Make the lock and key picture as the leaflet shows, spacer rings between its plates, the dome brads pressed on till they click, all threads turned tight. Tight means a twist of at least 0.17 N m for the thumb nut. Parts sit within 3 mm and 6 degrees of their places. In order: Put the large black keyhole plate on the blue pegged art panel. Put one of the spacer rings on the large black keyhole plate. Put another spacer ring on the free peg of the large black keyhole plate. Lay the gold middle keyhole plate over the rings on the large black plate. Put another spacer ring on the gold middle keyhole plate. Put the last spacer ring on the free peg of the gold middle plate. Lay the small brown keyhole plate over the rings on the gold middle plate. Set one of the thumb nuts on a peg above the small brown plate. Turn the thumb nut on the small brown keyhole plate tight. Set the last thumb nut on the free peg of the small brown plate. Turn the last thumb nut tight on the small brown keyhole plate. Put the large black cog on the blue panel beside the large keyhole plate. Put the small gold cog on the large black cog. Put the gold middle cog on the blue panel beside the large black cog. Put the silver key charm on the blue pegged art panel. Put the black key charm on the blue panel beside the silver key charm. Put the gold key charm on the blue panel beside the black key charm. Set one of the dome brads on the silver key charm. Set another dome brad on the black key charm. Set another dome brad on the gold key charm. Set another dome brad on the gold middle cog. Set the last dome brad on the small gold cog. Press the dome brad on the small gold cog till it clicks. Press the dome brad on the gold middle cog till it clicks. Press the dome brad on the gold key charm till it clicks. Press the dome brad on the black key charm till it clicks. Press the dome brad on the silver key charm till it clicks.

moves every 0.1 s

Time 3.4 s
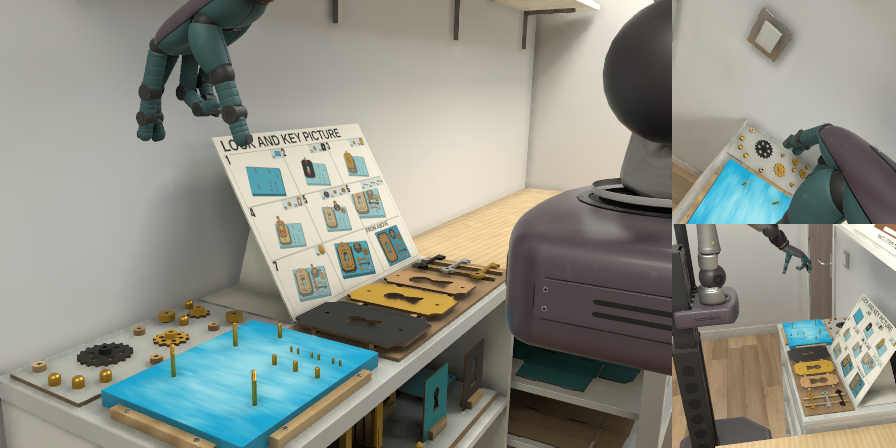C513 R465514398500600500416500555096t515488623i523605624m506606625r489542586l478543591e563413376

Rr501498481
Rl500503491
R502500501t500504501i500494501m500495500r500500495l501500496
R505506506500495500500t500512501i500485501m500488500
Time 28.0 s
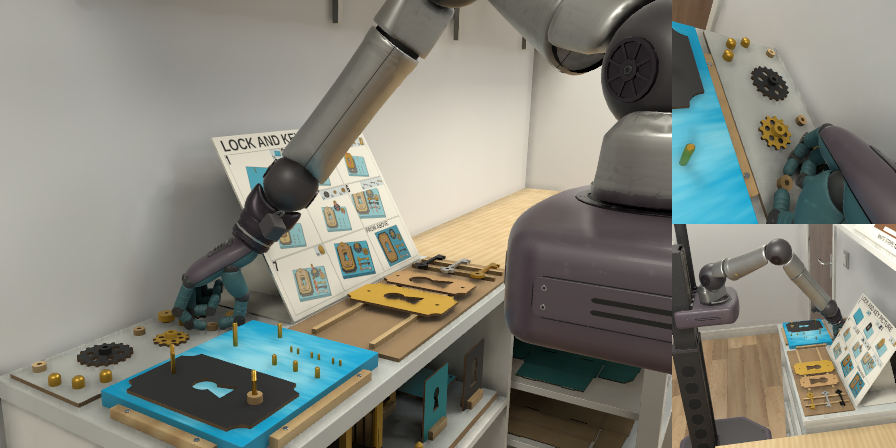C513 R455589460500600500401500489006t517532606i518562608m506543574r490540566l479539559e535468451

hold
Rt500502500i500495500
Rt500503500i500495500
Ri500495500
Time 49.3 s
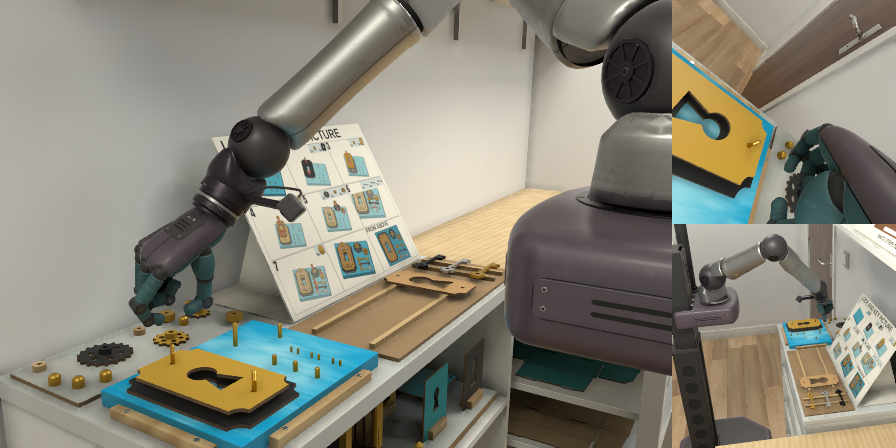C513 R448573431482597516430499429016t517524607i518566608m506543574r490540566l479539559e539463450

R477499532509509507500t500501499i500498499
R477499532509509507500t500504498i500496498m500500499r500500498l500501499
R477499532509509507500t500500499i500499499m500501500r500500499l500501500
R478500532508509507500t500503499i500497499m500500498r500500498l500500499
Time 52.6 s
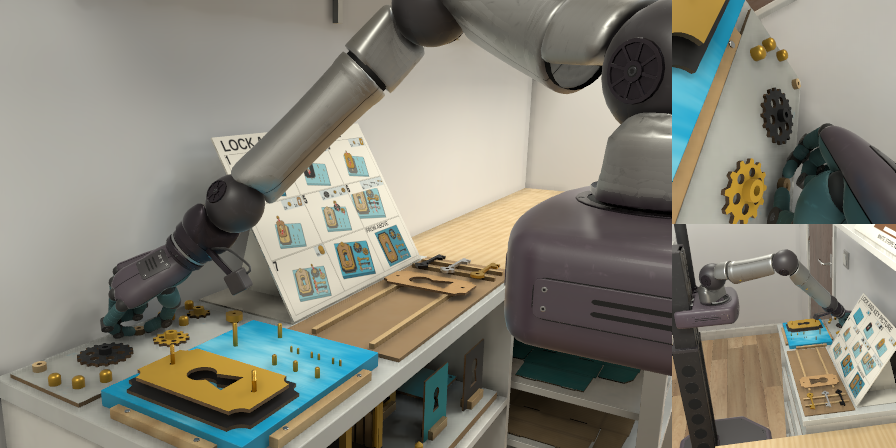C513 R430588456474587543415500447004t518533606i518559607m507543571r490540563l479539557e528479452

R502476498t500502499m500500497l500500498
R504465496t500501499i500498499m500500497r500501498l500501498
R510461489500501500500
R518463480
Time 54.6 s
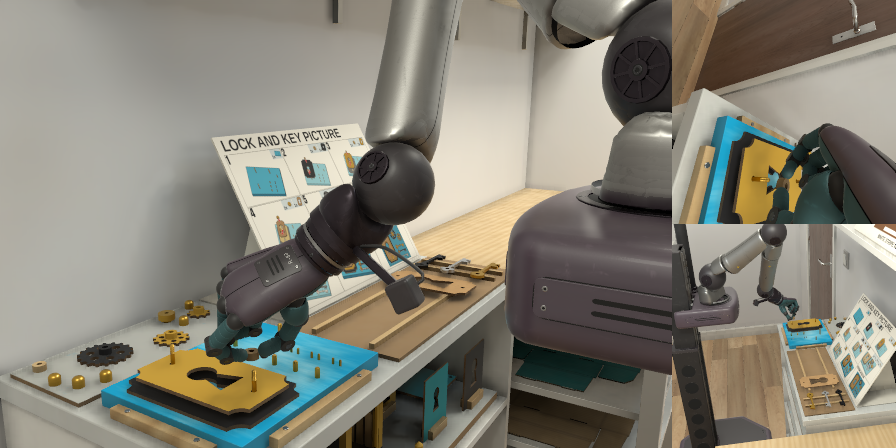C513 R476572402477586545411500455004t518533607i518559608m507544565r490542558l478541552e529452439

Rt499502499m500500502r500500502
Ri501496498l501499502
Rm500500502
R501502498
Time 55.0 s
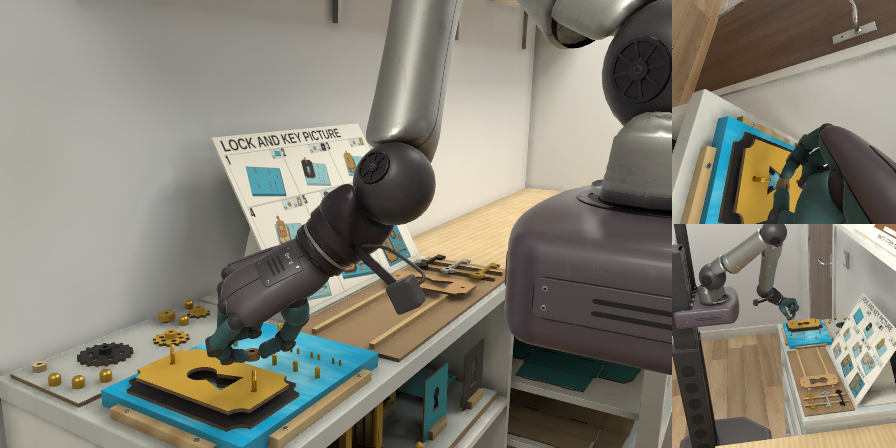C513 R476572402477587545411500455004t518533607i518559609m507544567r490542560l479540554e529452439

R502504495
R502505494501500501500
R502505495e493512505
R502505497e495512505
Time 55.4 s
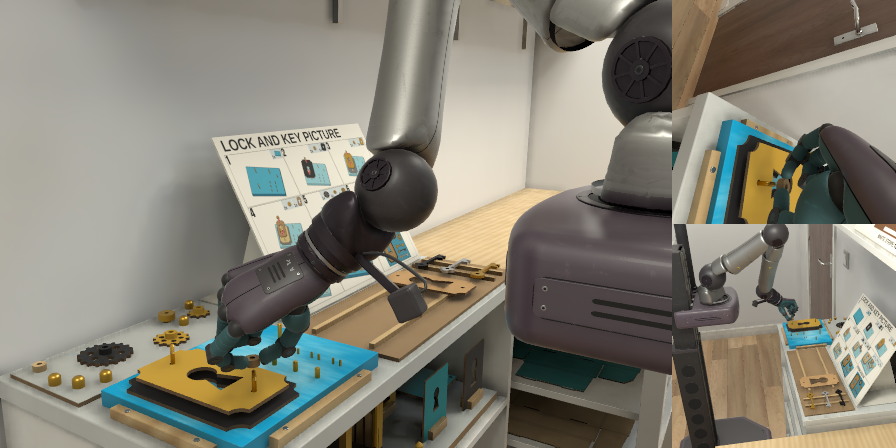C513 R476574400477586545411500455004t517532607i519559608m507544568r490542560l479540554e527455439

R502506498
R502509499
R501511500
R501513500
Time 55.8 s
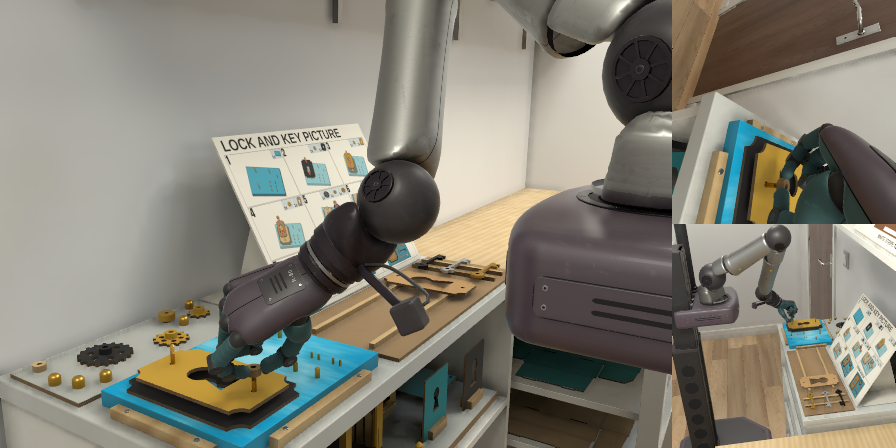C513 R477576400477586545411500455004t517532607i519559608m507544568r490542560l479540554e525459441

R501513500t500502499i500497499
R501511499t500501500i500499500
R501507500t500499500i500501500
Rt500496501i500503500
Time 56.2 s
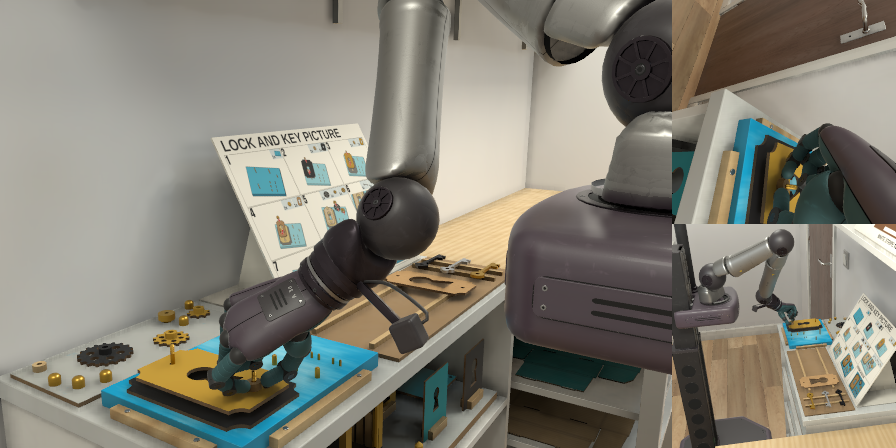C513 R477580400477586545411500455004t517532607i518559609m507544568r490542560l479540554e523463442

Rt500495501i500505500
Rt500498500i499505500m500500502r500500502l500500502
Rt500500499i499503499m500499504l500499502
Rt500501499l500500502
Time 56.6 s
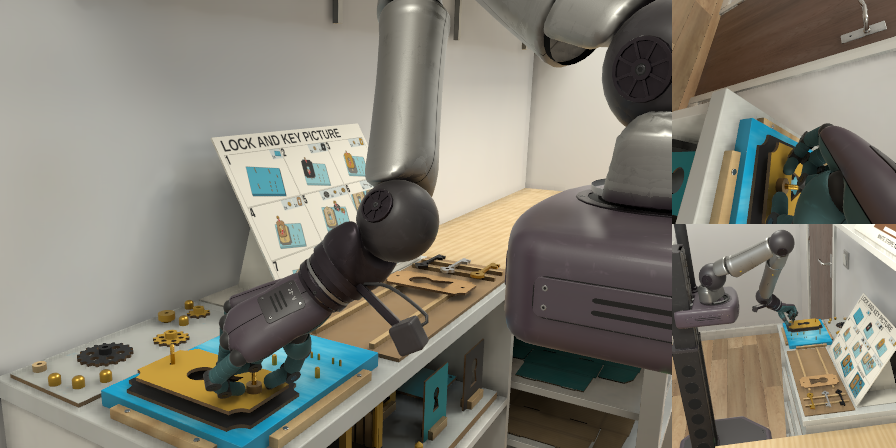C513 R476580400477586545411500455010t517529607i518564608m507544570r490542561l479540556e523463442

Rm500500503r500500502l500500502
R501498500t500499500i500502500l500500502
R501489500m500500502r500500502
R500479500t500499500i500501500l500500501
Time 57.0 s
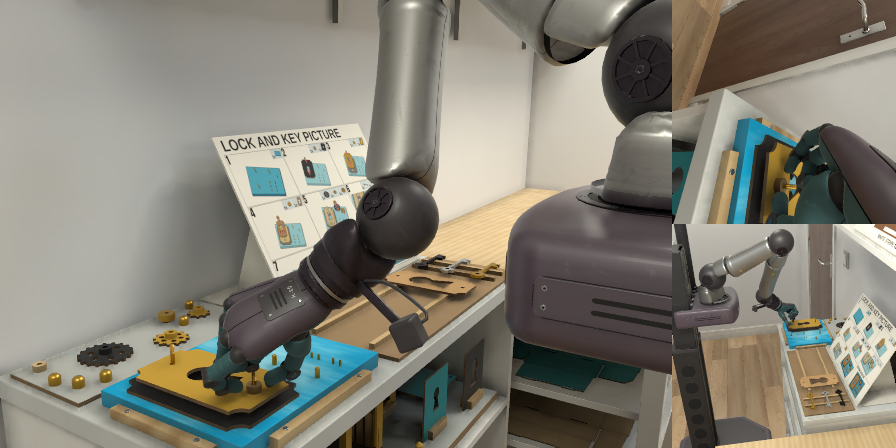C513 R476579400476586545411499455011t517528607i518566608m507543573r490542564l479540558e523462442

R495475502501501501500r500499501l500500501
R487478505501502501500e507475487
R470486512503504502500r500499501e497484487
R453492519505505502500e487493485
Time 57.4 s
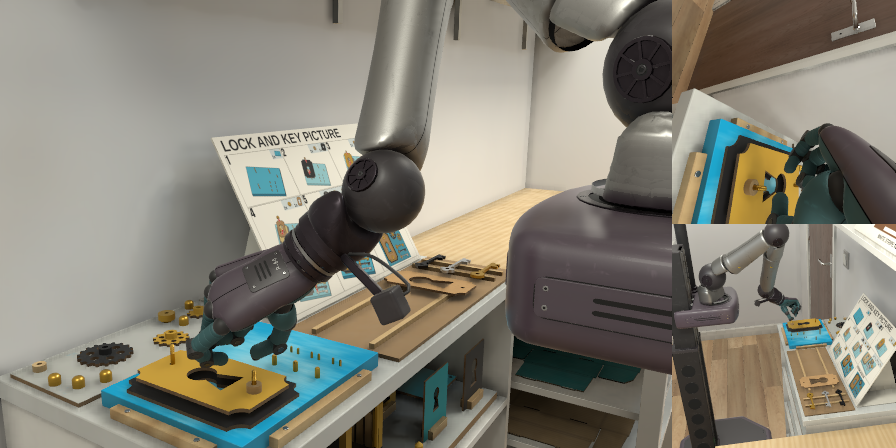C513 R473573401476585547410499456012t517528607i517566608m507543574r490541565l478539559e525454438

R439497524507507502500r500499501e477499483
R430498527507508503500
R427499528508508503500
R425499528508508503500e467511478
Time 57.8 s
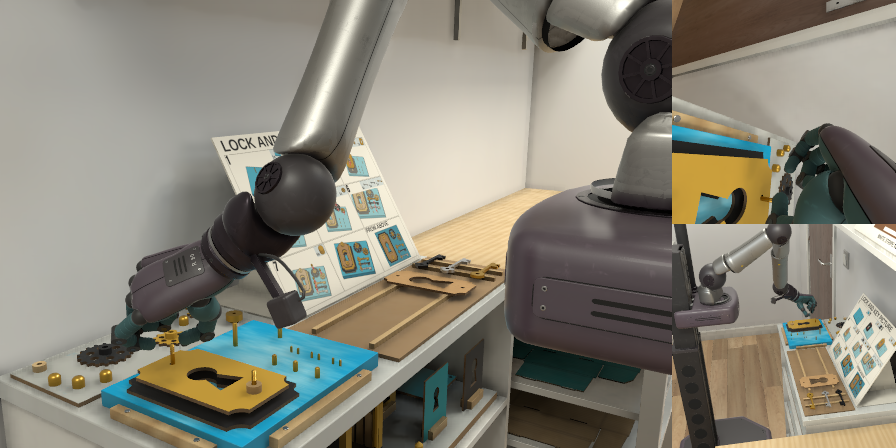C513 R452573410479581555407500463012t517528607i517566608m507543574r490540566l478540559e518455432

R425499529508508503500e466515478
R424500529508508503500e466519479
R425500529508508503500e465522477
R427502528508508503500e464526476
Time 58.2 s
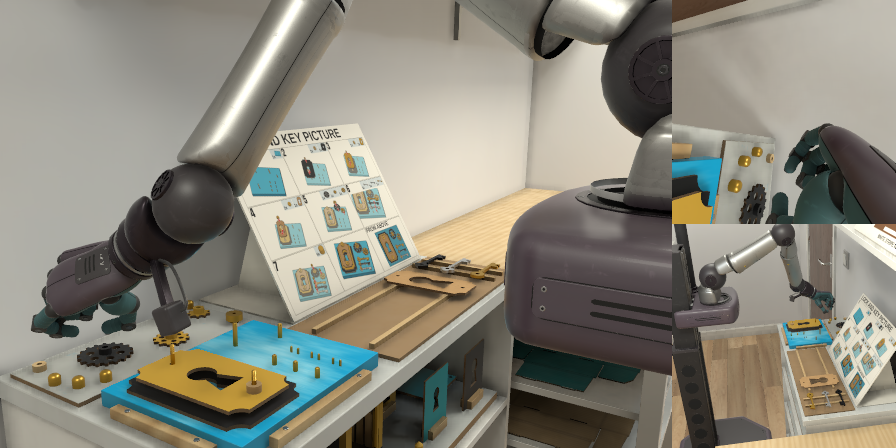C513 R426573421482575564404501473012t517528607i517566608m507543574r490540566l478540559e507460425

R436509525507507503500e466532479
R449518520506506502500e470537484
R467526514
R481529509503502501500
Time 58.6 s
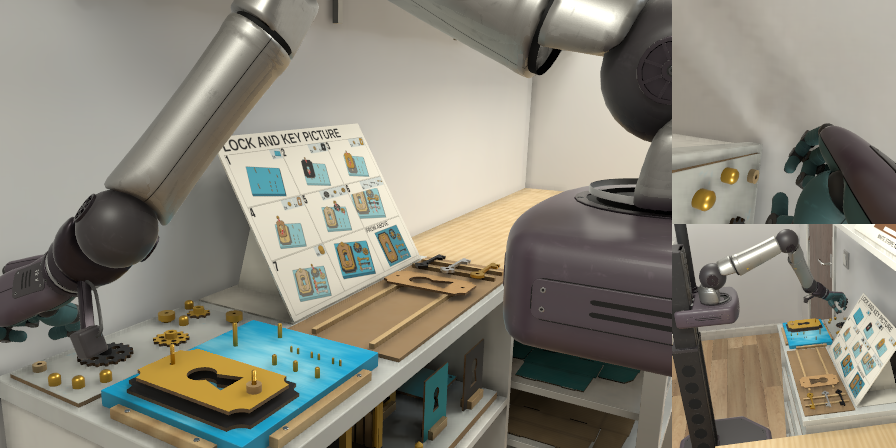C513 R410577426485571569402500479012t517528607i517566608m507543574r490540566l478540559e497470419

R492522505
hold
hold
hold
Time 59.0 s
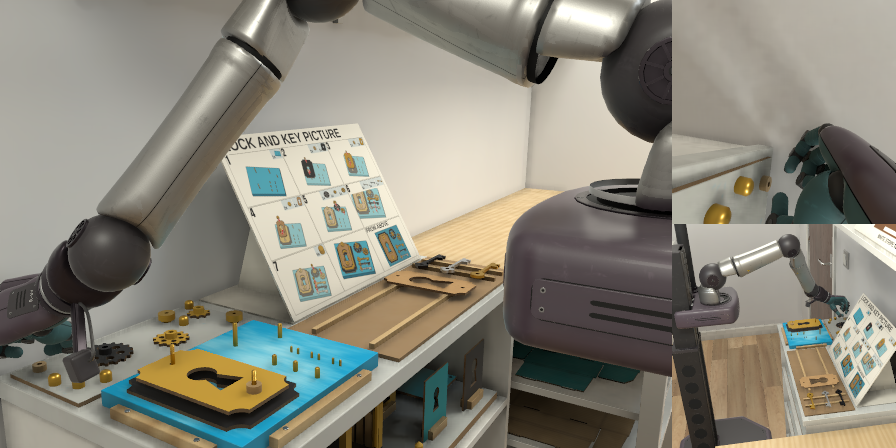C513 R408583428486570570402500480012t517528607i517566608m507543574r490540566l478540559e495475419

R502500500
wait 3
R502499501
hold
hold
R502504502
R502509503
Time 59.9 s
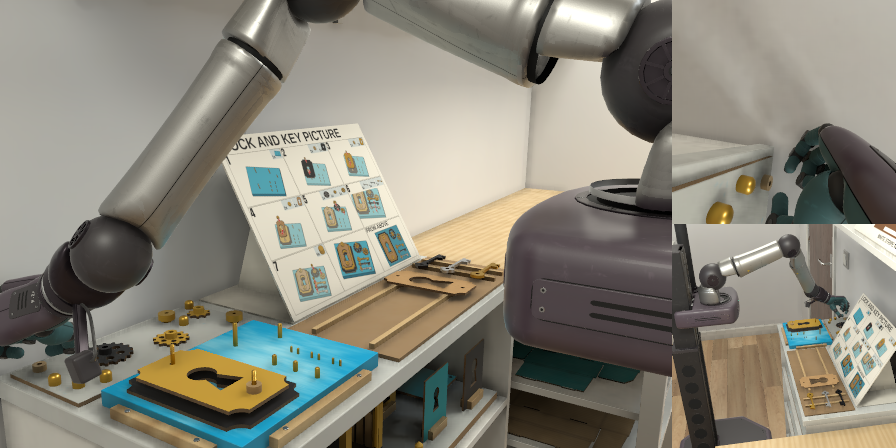C513 R408583428485570570402500480012t517528607i517566608m507543574r490540566l478540559e495475419

R501513503
R501513502t500505500i500495500
R501510500
Ri501495500
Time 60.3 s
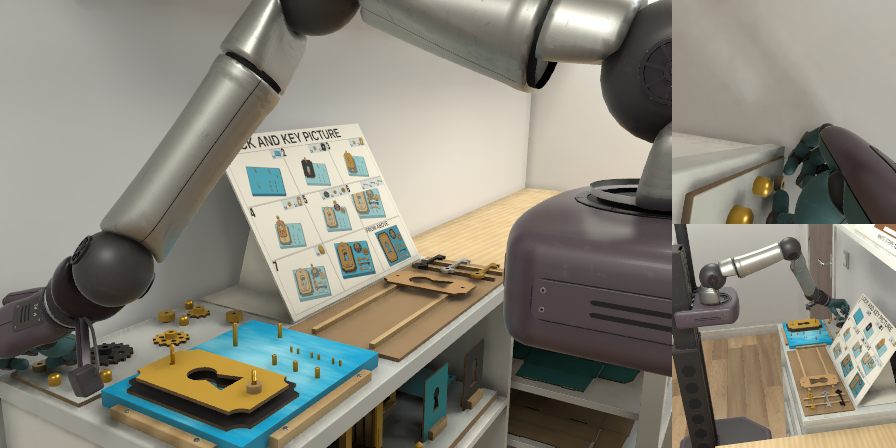C513 R408587428486570570402500480008t517530607i518564608m507543574r490540566l478540559e494479419

Ri501495500
Ri501495500
Rt500502500i500495500
Rt500503500i500495500
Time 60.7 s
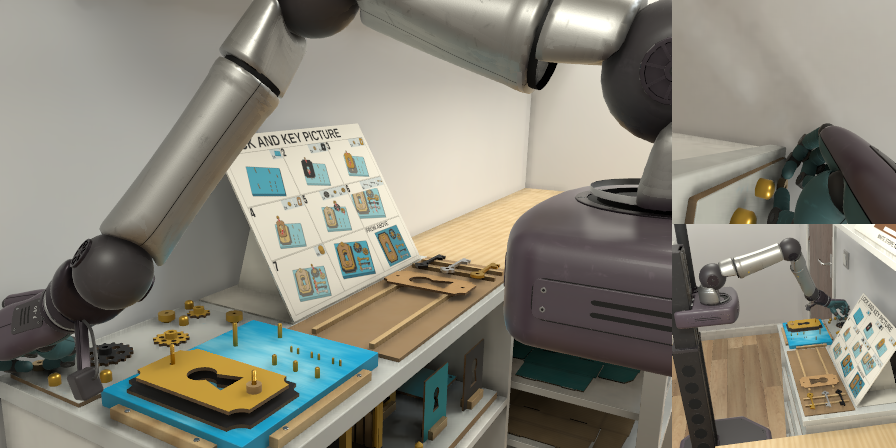C513 R408587428485569570402500480003t517533607i518559608m507543574r490540566l478540559e493479419

R502501501t500501499i500498499
Rt501503497i501496497m500500497r500500498l501500498
Rt501502498i501497498m500500498
Rt500501500i500499500m500500499r500500499l500500499
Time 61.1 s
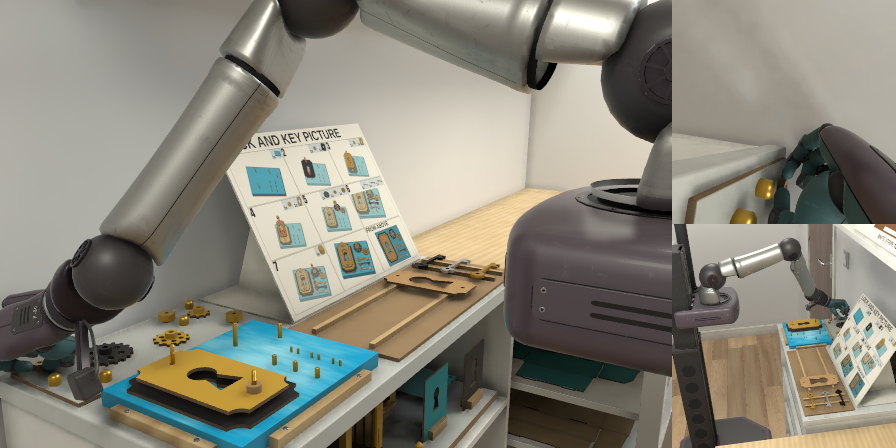C513 R408587428485569570402500480003t517533607i518558608m507543572r490540564l479540558e493479419

R502500501t500499501i500501501m500500502r500500502l499500501
R502499502t499496501i499503501r500500502
R501499503t500494501i499505501l500500501
Rt500492501i499510500l501500501
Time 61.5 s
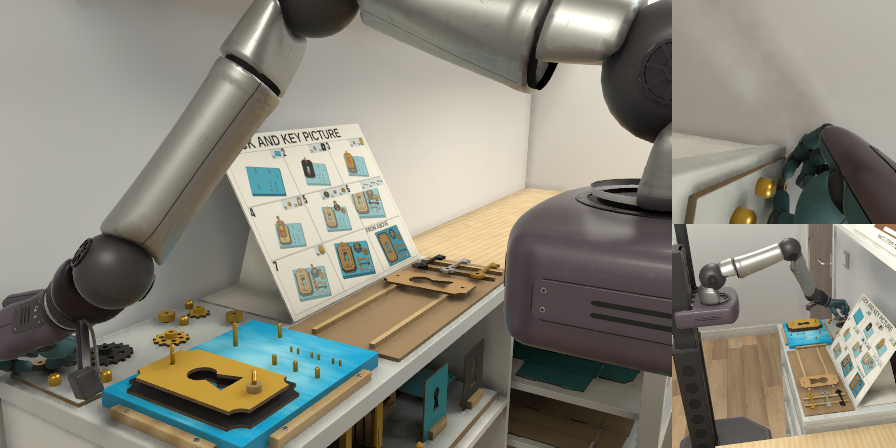C513 R408587429485570570402500479007t516530607i518560608m507543573r490540566l478539558e494479419

R501500502t501502500i501496500
Rt501506499i501494499
R502501501t501506499i501494500m499500501
Rt500504499i500494500
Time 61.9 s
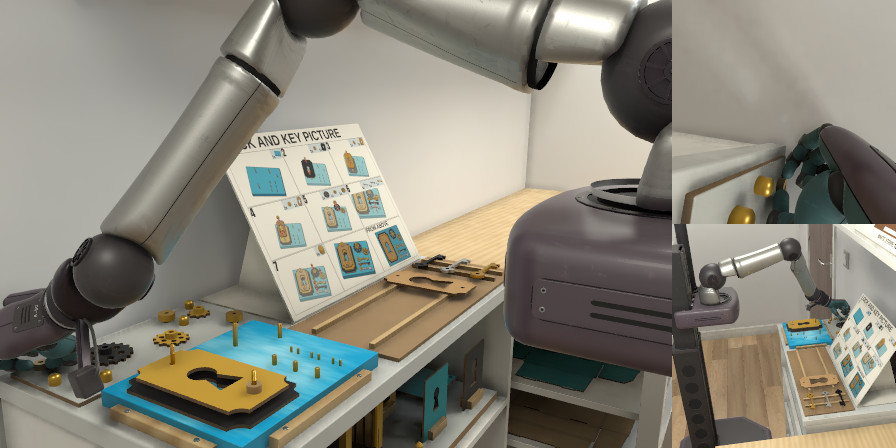C513 R408587429485569570402500480004t517532607i519559608m506543574r490540566l479539559e494479419

hold
Rt500498499i500499499
Rt501501498i501498498m500500498r500500499l500500499
Rt501502497i501497497m500500497r500500497l500500497
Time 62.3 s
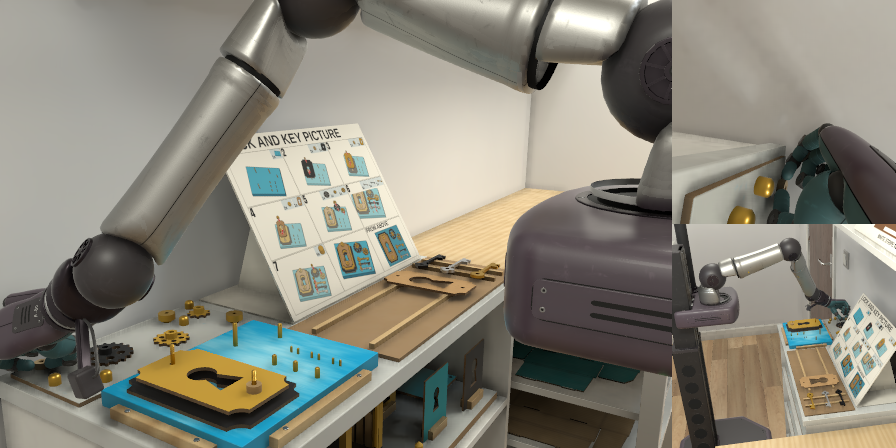C513 R408587429485569570402500480004t517531606i519558608m506543574r490540566l479539559e494479419

R502501500t501504498i501495498
R502500500t500503499m500500497r500500497l501500498
R502496500m500500497r500500497l501501498
R502490500m500500497l500501498
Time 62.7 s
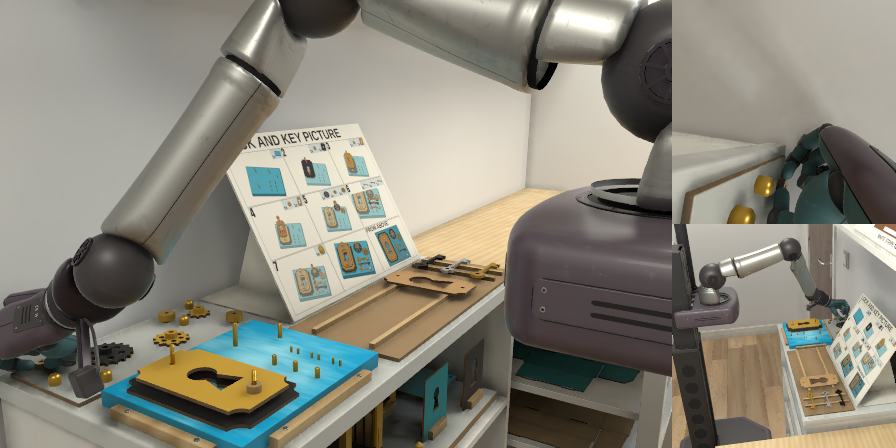C513 R408587429485570570402500480003t518533607i519558608m506543570r491540562l479540556e494479419

R503478500m500500497r500500497l500500498e506483501
R505466499t500501498i501496498m500500497r499501498l500500498e509475501
R513461497500501500500i500496498m500501498l500500499
R524463495m500501500r499502500
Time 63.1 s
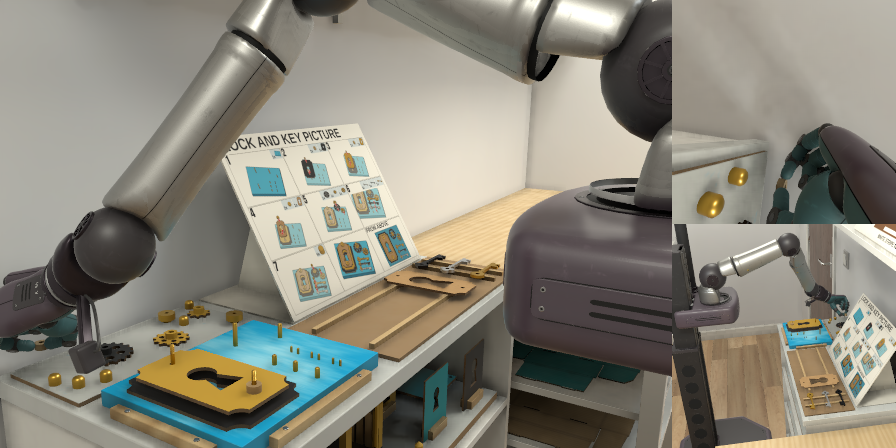C513 R409579429485570570402500480003t518532606i519558608m506544566r490540559l479540553e496472420

R540472491500503500500t499501499l500500501
R554482488500503500500m500500502r500501501e519471506
R565491485500504500500e519476507
R571496484500504500500e517480507
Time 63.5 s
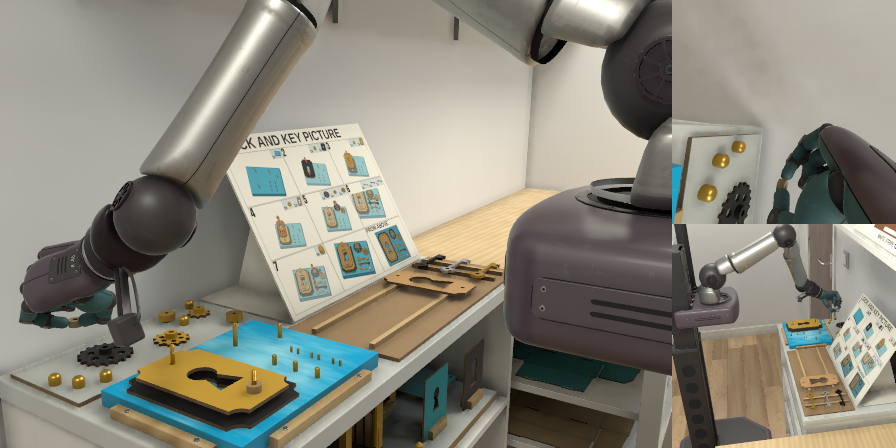C513 R423572425487570571402500482004t517532606i518558608m506544568r490542560l478540554e502462421

R572498484500505500500e515484506
R570499485t500502499i501495498m500500499r500500499e512487504
R559499487500504500500l501500499e509491503
R545499490t500503498i501495497m500501498r500500498e506494502
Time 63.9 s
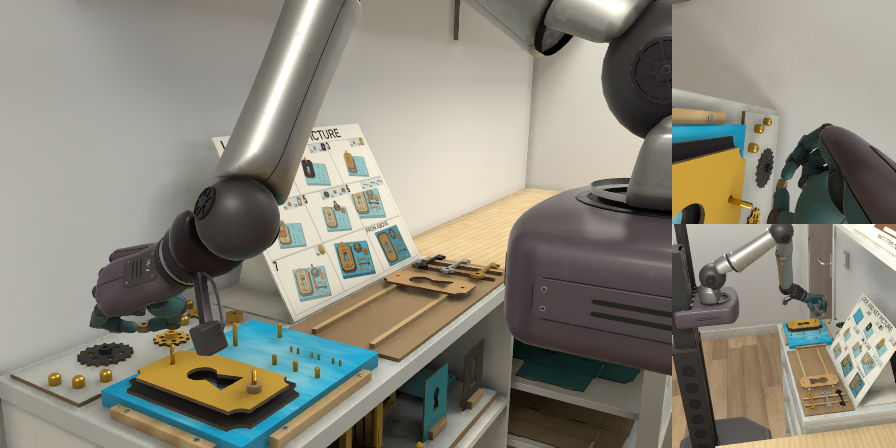C513 R443572421490570571401500486004t517532607i518558608m506544567r490542560l478540554e507457423

R528499494m500501498r500501498l500501499e503498501
Rl500501499
Rt500501499i501496498
Rm500499501r500500501l501499501
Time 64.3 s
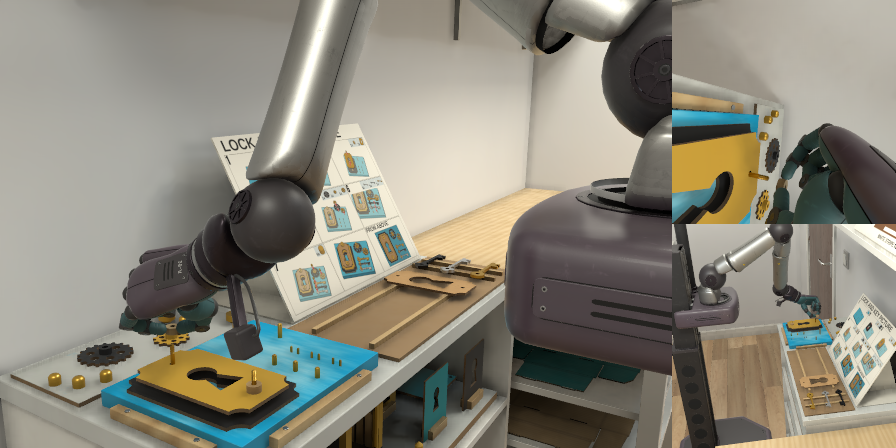C513 R451572419491570571401499488004t518533607i518558608m506545565r490542558l478541553e508456423

Rm500499502r500499502
hold
R501500499m500500502l500500501
R501502497500500499500
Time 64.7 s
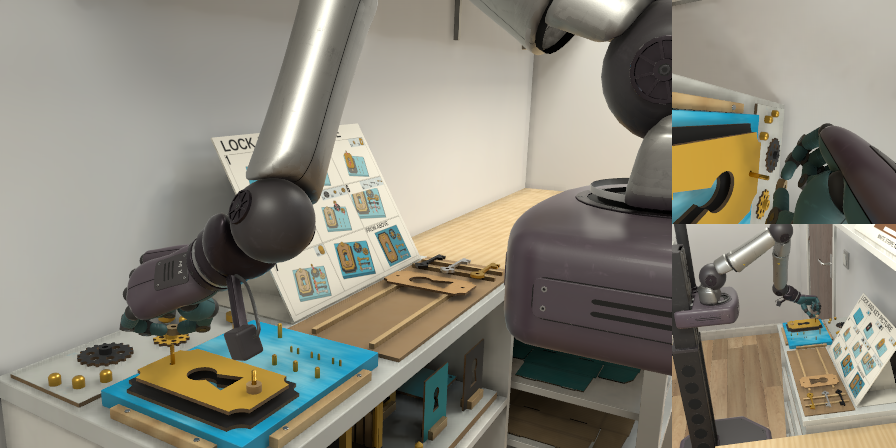C513 R452572419491570571401500488003t518532607i519558608m506544567r490541560l479540554e508456423

R501504494
R501505493
R501505494
R502505496
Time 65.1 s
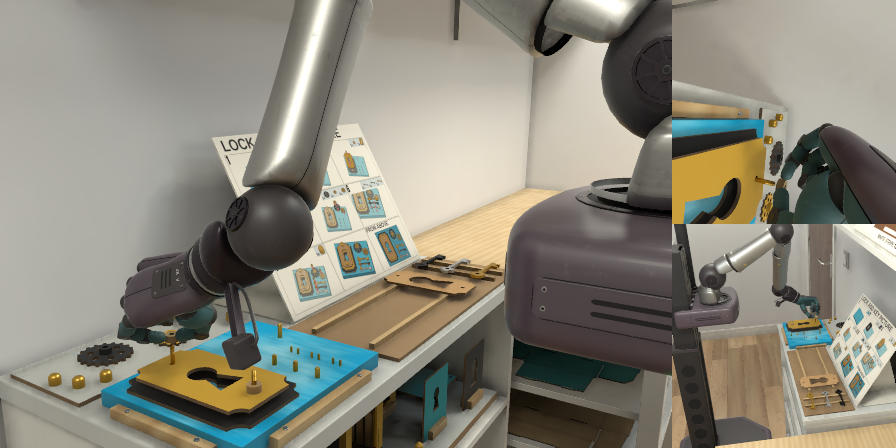C513 R452574417492570571401501488003t518532607i519558608m506544568r490541560l479540554e506458422

R502506498
R501508499
R501511500
R501513500
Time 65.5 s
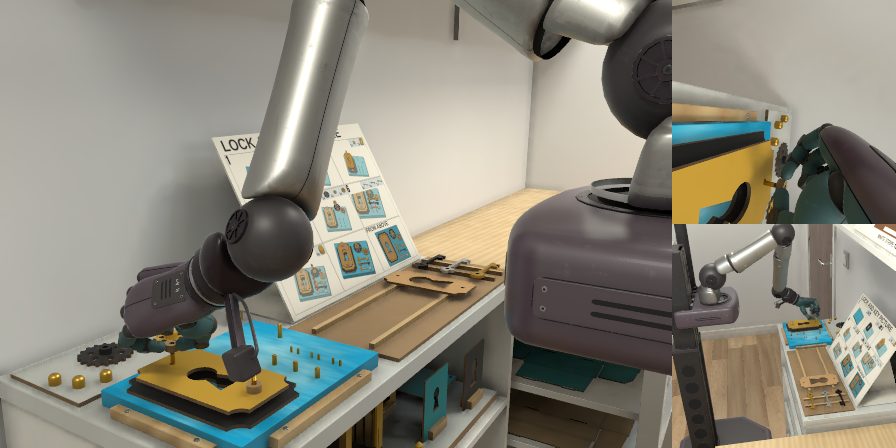C513 R452576416492570571401501488003t518532607i519558608m506544568r490541560l479540554e504460422

R502514501t499501499i500497499
R501510501t500500499i500499500
R502507501t500499500i500501500
Rt500496500i500503500
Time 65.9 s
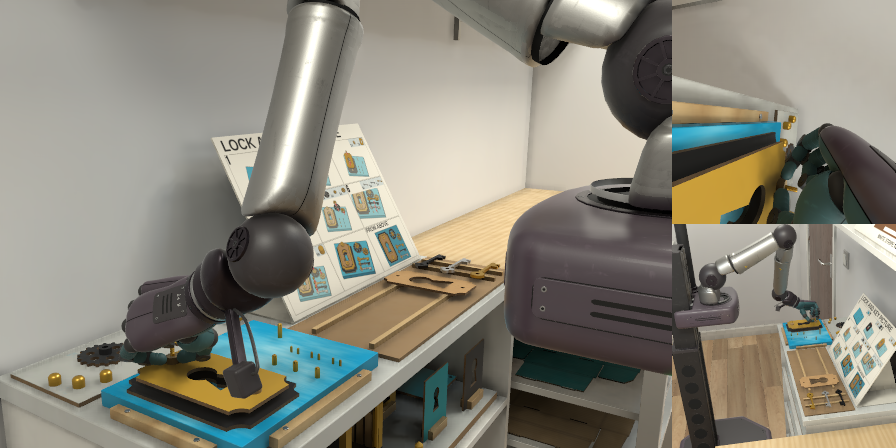C513 R452580417492570571401501488004t518532607i519558608m506544568r490541560l479540554e502463423

R501499500t500495501i500505500
R501491500t500498500i499506500m500500502r500500502l500500501
R501483500e509487501
R501477500i499502499m500500503l500500502
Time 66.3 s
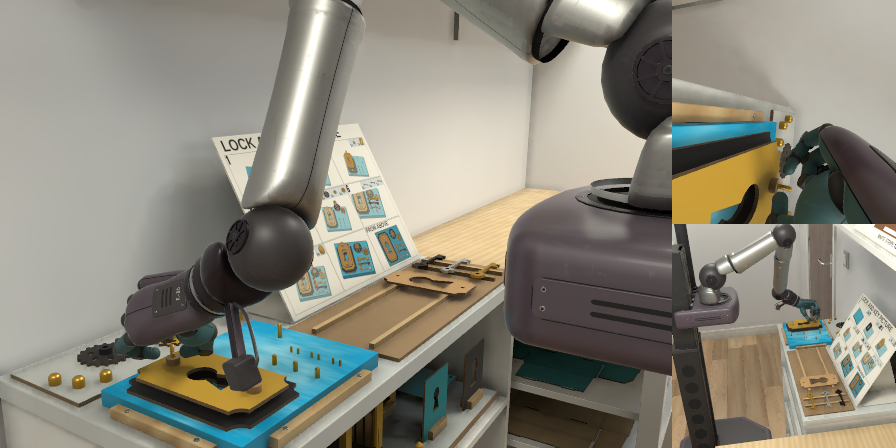C513 R451577417492570571401501488010t518529607i518564608m506544570r490541562l478540555e503462422

R502477500m500500503r500500502
R501482500t500501500m500500503l500500502
Rr500500502
Rm500500502r500500502l500500502
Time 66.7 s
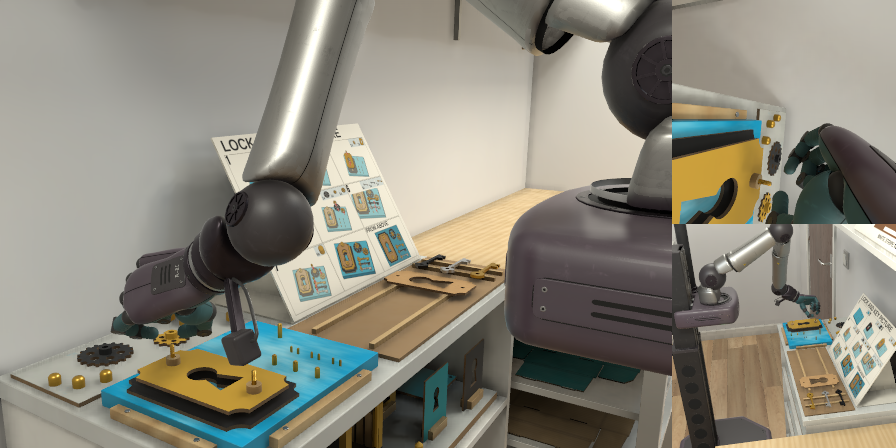C513 R452572417492570571401501488010t518529607i518565608m506544573r490541564l478540558e506457422

hold
Rr500499501
Rr500499501l501499501
hold
Rt500497504i500503505m500500504
Rt500486513i500516515m499505523
Rt501475517i502530517m498528544
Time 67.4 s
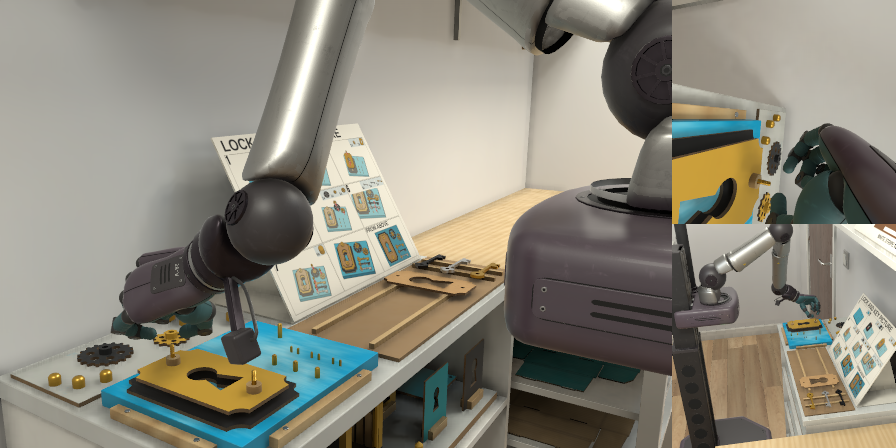C513 R452572417492570571401501488012t518528609i517567611m506543577r490540566l479539559e506456422

Rt499466512i505533510m500552544
Rt499472503i506523501m501555525
Rt497484498m502537506
Ri502503499m501516500
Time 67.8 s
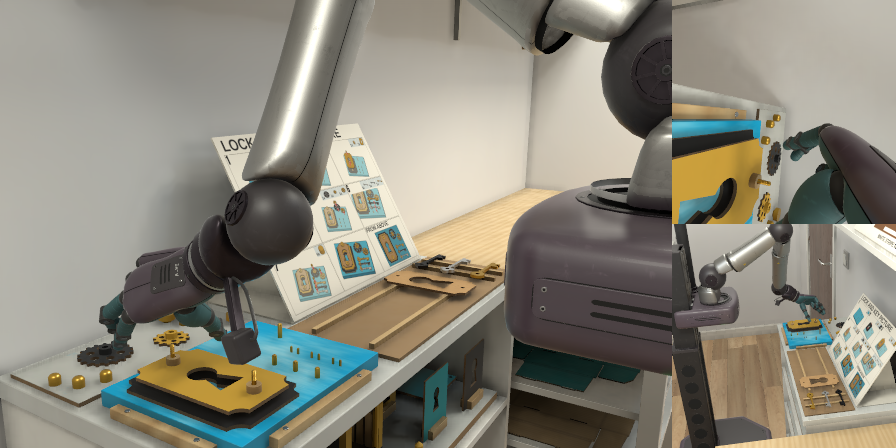C513 R452572417492570571401501488094t517492624i522604625m506597626r490540566l479539559e506456422

hold
hold
Rt500499500
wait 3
R502499501t500502501i500499501m500499500
R505495504499499500500t500511502i500495501m500489500
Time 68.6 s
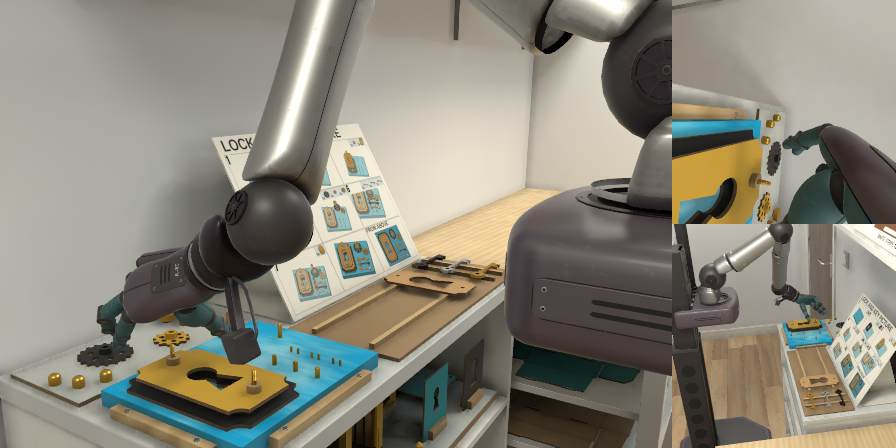C513 R452572417492570571401501488096t515488623i523603625m506606625r490540566l479539559e506456422

R511492510497498500500t500510502
R522491523494494500500i500495500m500495500
R535494536491491499500t500502500i500496500m500498500e552480534
R546496548488487498500t500499500i500498500m501500500e572480545
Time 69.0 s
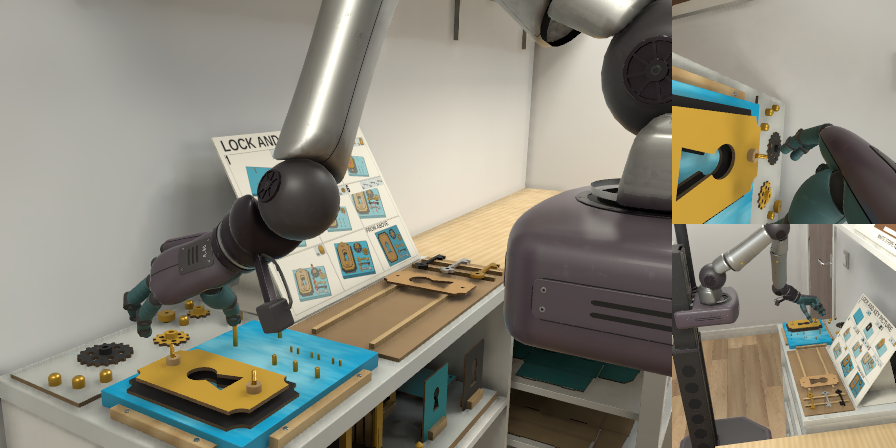C513 R458570424488574566402500482084t515498625i523597626m506597625r490540566l479539559e515452427

R554498555486485497500t500503500m500496500r500500499l500500499e590483549
R557498557486484497500t500499500i500501500m500500499r500500501l500499500e602489547
R558498557486484496500t500503500i500498500m500498500r500500499l500500499e609496541
R557499555487485495500t500499500i500499500m500501500r500500501l500500501e616509536
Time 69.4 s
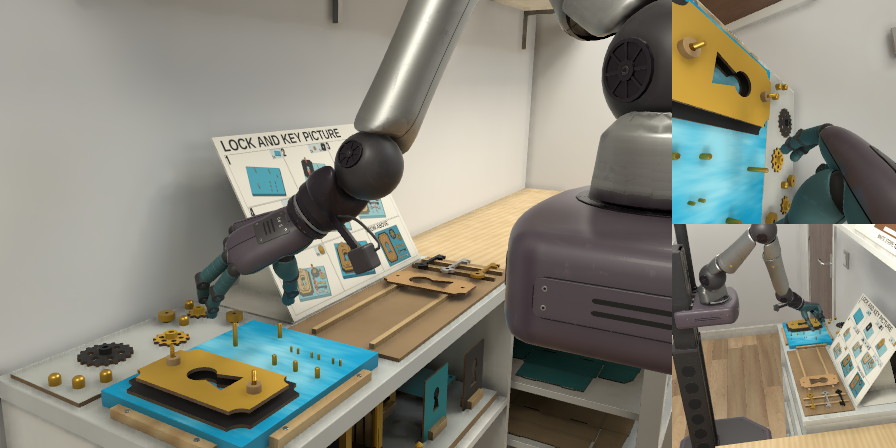C513 R474570440480584551406499465081t515499625i523596626m507595625r490540565l479539559e543447441

R556499555487485494500t500502500m500498500r499500500
R556500557488485494500t500499499m500501500r500500501
R557498561488485494500
R559497565488484493500e621579507
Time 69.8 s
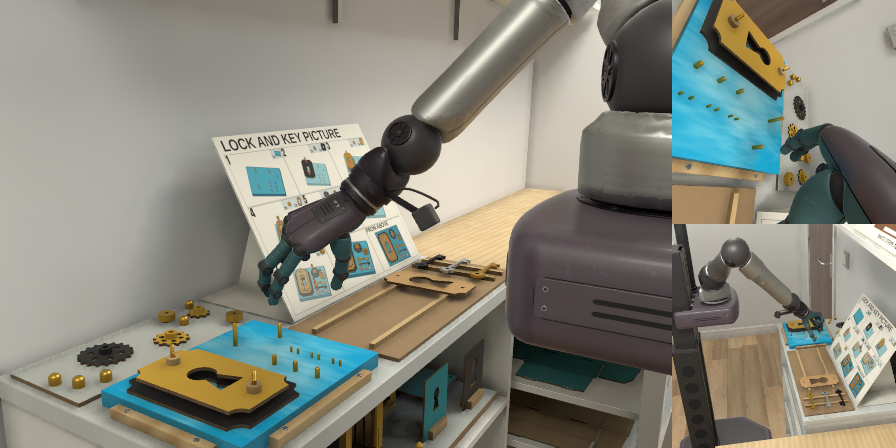C513 R488570454479590538412500452082t515499624i523596626m506595625r490540566l478539560e583459451

R560496566488484493500i500499500
R560497565487484492500
R558497562487484492500
R557498561487483491500
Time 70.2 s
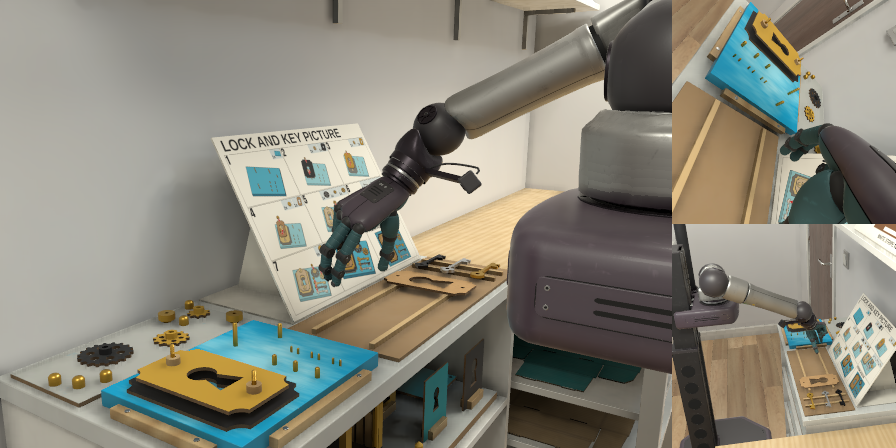C513 R509570476483596520423500436082t515498624i523595626m506596625r490540566l478539560e607479450

R556498561488483491500
R555499560488483490500
R554499560489483489500
R549504554490484489500
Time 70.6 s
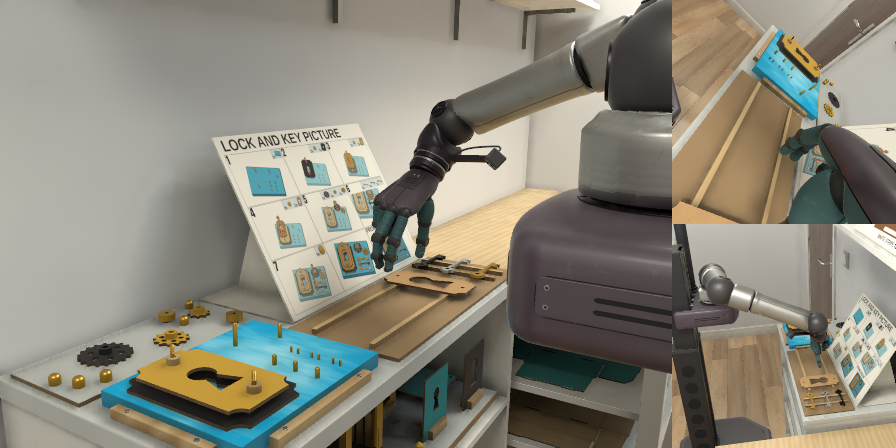C513 R528570495491599506436498423082t515498624i523595626m506596625r490540566l478539560e603486454

R542512546492487490500e460527519
R531520534495490493500
R519527521497494495500
R509525511499496497500
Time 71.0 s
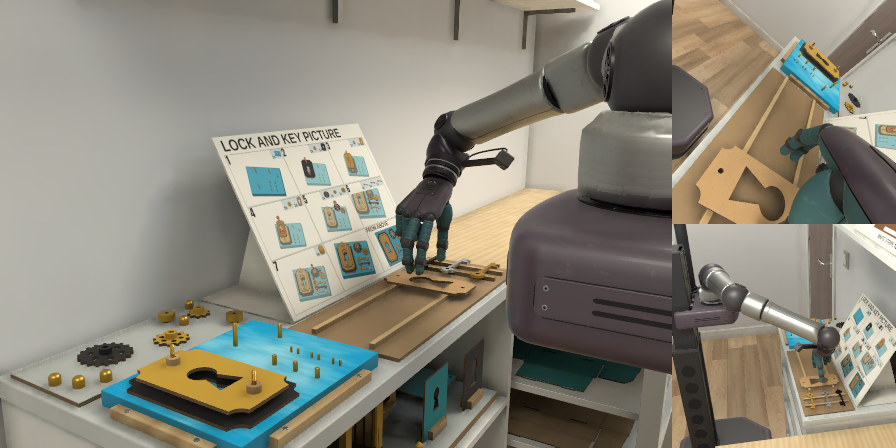C513 R538576506498600499444498417082t515498624i523595626m506596625r490540566l478539560e593495459

R503517504
hold
hold
hold
hold
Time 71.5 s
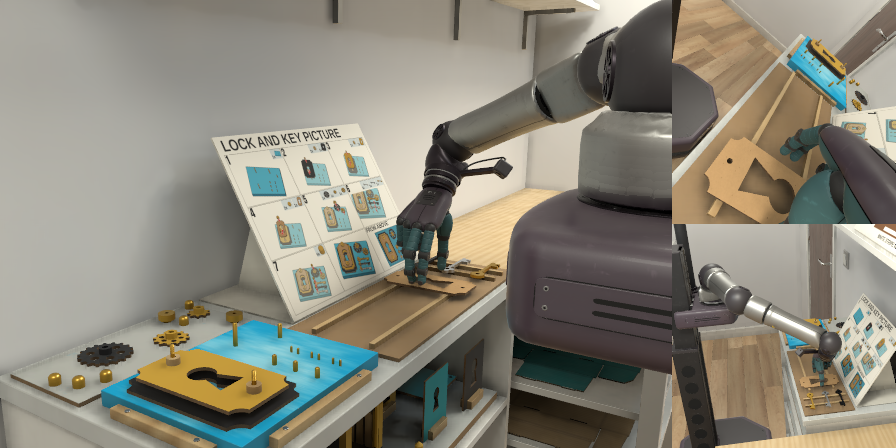C513 R538580506499600499445498416082t515498624i523595626m506596625r490540566l478539560e590498460

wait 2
R499499498
R498499498
hold
R499499498
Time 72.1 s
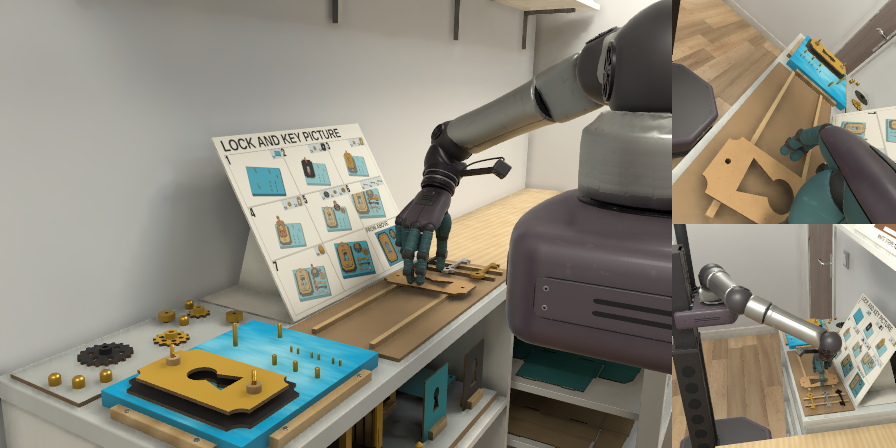C513 R538580506499600499445498416082t515498624i523595626m506596625r490540566l478539560e590498460

hold
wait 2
R501504498
R502509498
R502513498
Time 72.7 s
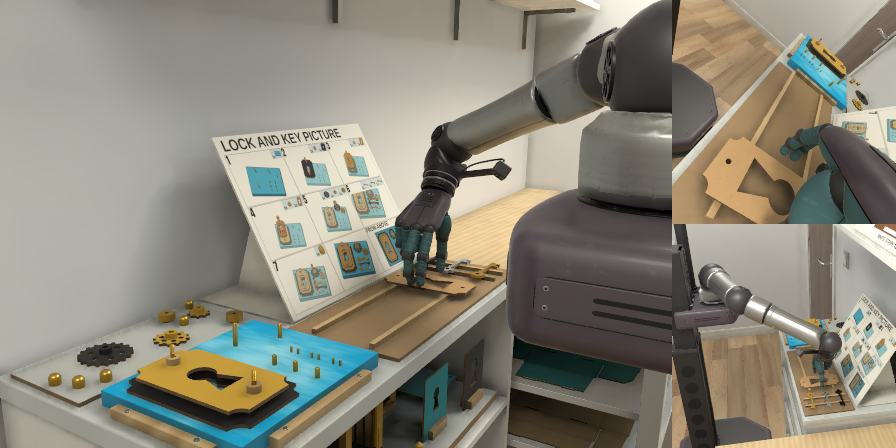C513 R538581506499600499445498416082t515498624i523595626m506596625r490540566l478539560e590498460

R502512498
R501508498
hold
hold
